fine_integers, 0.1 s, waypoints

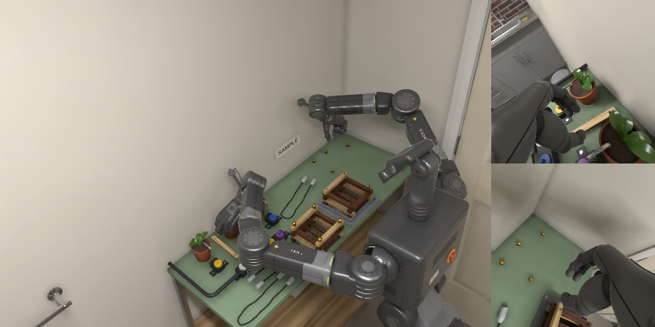R 536 -321 241, -2 2 -100, -5 -100 -2, 26, tips 15 27 125, 24 67 126, 7 68 126, -10 41 66, -21 39 59. L 604 226 118, 21 -3 -98, -12 -99 1, 29, tips 15 -25 125, 24 -69 125, 7 -69 125, -10 -40 66, -22 -39 60. Base. Camera -375 939 1391, 59 -51 -63, -71 -70 -10
53584,-32143,24060,-31198,761,360,2596,1501,2659,12464,2385,6732,12605,682,6776,12572,-958,4063,6629,-2129,3922,5930,60353,22582,11818,30989,-1857,3327,2870,1520,-2519,12454,2380,-6860,12516,654,-6918,12545,-1001,-4005,6608,-2170,-3878,5954,0,0,0

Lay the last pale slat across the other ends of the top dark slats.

53588,-32200,24051,-31216,700,125,2610,1514,2637,12467,2383,6739,12603,680,6784,12569,-959,4066,6645,-2109,3922,5868,60992,24551,7718,31047,-1553,3382,2872,1532,-2506,12456,2382,-6831,12505,651,-6924,12542,-1006,-3997,6610,-2124,-3932,5914,-94,-48,-3
